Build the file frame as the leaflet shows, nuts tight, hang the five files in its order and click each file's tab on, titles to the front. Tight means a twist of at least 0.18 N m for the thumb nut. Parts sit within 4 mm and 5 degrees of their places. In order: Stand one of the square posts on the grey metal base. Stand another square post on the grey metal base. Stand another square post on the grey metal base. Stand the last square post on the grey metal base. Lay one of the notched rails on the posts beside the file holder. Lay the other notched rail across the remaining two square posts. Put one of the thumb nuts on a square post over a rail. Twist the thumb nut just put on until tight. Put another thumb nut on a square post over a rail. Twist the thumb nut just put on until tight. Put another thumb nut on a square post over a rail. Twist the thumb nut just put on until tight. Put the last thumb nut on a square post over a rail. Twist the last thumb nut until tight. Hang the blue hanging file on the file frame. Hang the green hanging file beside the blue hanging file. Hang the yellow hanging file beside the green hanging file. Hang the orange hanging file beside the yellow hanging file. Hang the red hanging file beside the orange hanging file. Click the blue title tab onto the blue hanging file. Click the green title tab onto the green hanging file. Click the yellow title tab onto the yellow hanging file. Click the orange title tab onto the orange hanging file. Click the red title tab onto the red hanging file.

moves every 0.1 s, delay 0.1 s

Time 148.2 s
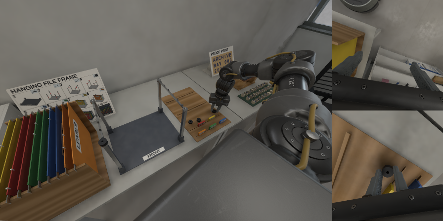C547 R579648397499600501597501476026e606552350 L356585236500600500421500439110e367499177 E462547

R480451501500482499500
R469452502500472499500
R462455503499465499500e482482513
R458457501499461500500e479477514
R459457497499460500500e478474513
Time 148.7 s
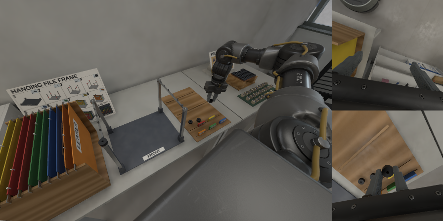C547 R564628398500600500597500523026e602545353 L356586236500600500421500439110e367499177 E462547

R462456492500460500500e481471509
R464454488500460500500e482466506
R465454484500460500500e483460502
R467454482499461500500e482459500
R466454482499460500500e481458498
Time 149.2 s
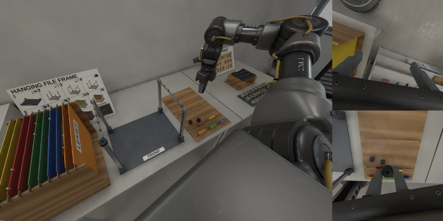C547 R545605392500600501559499581026e593527356 L356586236500600500421500439110e367499177 E462547

R465455483499460500500e476460499
R461460488499458500500e469458498
R456465494499457500500e461459499
R451473502500456500500e454466501
R447480509500456500500e448475504
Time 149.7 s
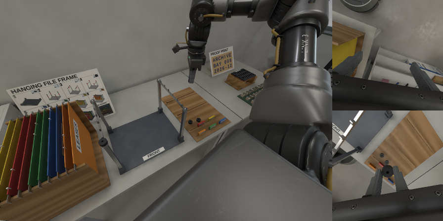C547 R525585388500600500488500599026e576507356 L356586236500600500421500439110e367499177 E462547

R446489515500458500500e444483505
R445495520500459501500e439488505
R446499523500461501500e439496505
R448500523500462501500e439501503
R460505517500471500500e453506502
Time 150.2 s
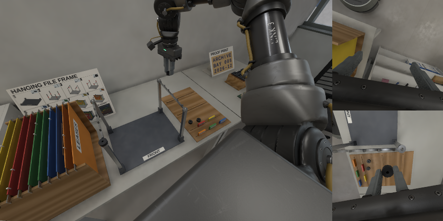C547 R497582397500600499426501568026e545502358 L356586236500600500421500439110e367499177 E462547

R474510511501481500500e469507502
R488509505501490501500
hold
hold
R501499500
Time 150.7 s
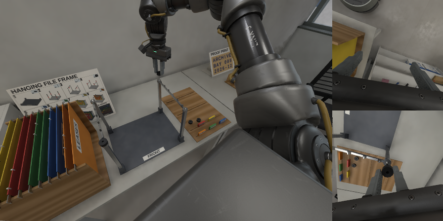C547 R490585400500600500415500553026e537504359 L356586236500600500421500439110e366499177 E462547

hold
R500501500
R500503499
R500505499
R500505499
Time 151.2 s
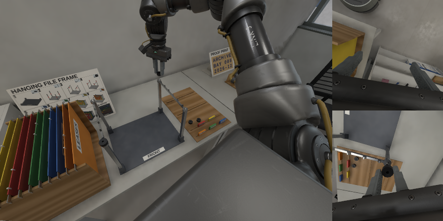C547 R490587400500600500415500553026e537504359 L356586236500600500421500439110e367499177 E462547

R500505499
R499505498
R499505498
R499505498
R500505499
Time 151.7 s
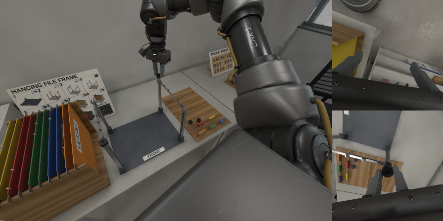C547 R490589399500600500415500553026e538506360 L356586236500600500421500439110e367499177 E462547

R500505499
R500504500
R500504500
R500504500
R500504500
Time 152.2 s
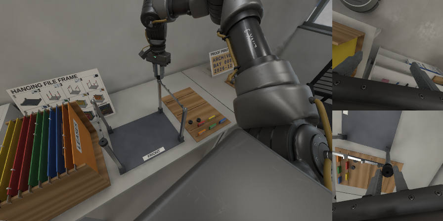C547 R490591399500600500415500553026e538507360 L356586236500600500421500439110e367499177 E462547

R500503500
hold
hold
R500500500500523500500
R500500500500545500500
R500500500500557500500
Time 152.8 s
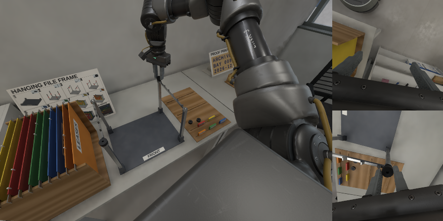C547 R490592399500600500427500569026e538509361 L356586236500600500421500439110e367499177 E462547

R501500500500558500500
R501500500500558500500
R501500500500558500500e501502501
R500500500500558500500
R500500500500558500500e499498499
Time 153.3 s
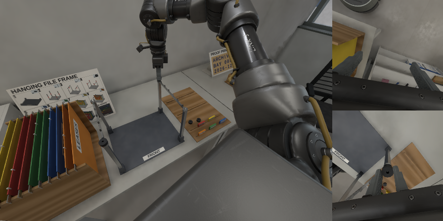C547 R490592399500600500519500598026e539512363 L356586236500600500421500439110e367499177 E462547

R500500500500558500500
R500500500500558500500e500498499
R500500500500558500500
R501500500500557500500e499498499
R501500500500557500500
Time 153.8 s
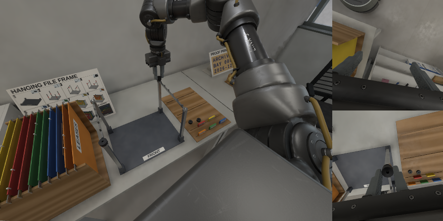C547 R490592399500600500593500535026e539512363 L356586236500600500421500439110e367499177 E462547

R501500500500558500500e499497499
R500500500500558499500
R500500500500558499500e498498499
R500500500500557499500e498501500
R501500500500557500500e499498499
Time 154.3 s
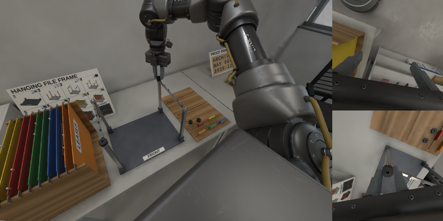C547 R490592399500600500580500440026e539512363 L356586236500600500421500439110e367499177 E462547

R501500500500558500500
R501500500500558500500e499499500
R500500500500558499500e498499499
R500500500500558499500e498498499
R500500499500558500500e500500500
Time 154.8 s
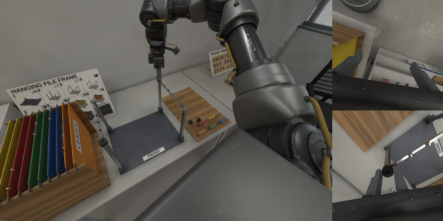C547 R490592399500600500491500400026e539512363 L356586236500600500421500439110e367499177 E462547

R500500500500558500500e501499499
R500500500500558500500
R500500500500558500500e500500500
R500500500500558500500
R500500500500554500500
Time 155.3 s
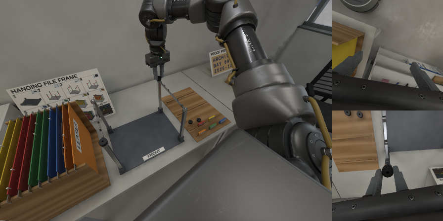C547 R490592399500600500407500463026e539512363 L356586236500600500421500439110e367499177 E462547

R501500500500536500500
R501500500500515500500
hold
hold
R500500500500477500515e499493497
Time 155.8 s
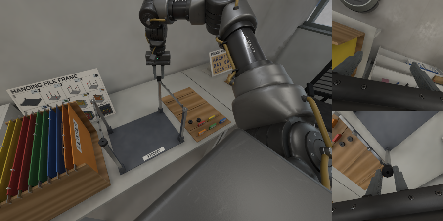C547 R490592399500600499400500495026e539514364 L356586236500600500421500439110e367499177 E462547

R500500500500454500507
R500500500500442500500
R500500500500442500500e498489494
R500499500500442500500
R500499500500441500500
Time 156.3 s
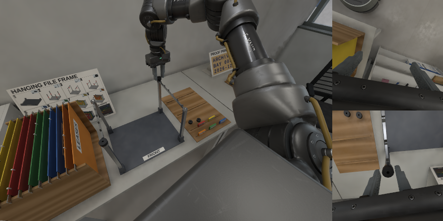C547 R490592399500600500434500425033e538509361 L356586236500600500421500439110e367499177 E462547

R500500499500441500500e500496498
R500500500500442500500e502500500
R500500500500442500500
R500500501500442500500e501501500
R500499500500442500500
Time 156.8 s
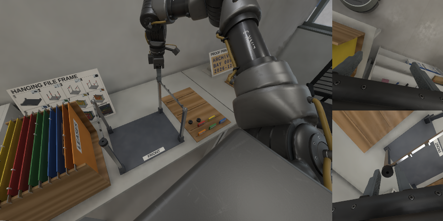C547 R490592399500600500530500405033e538508361 L356586236500600500421500439110e367499177 E462547

R501500500500441500500e502502501
R500499500500441500500
R501501500500441500500e502502501
R500500500500441500500e501502501
R500500500500442500500
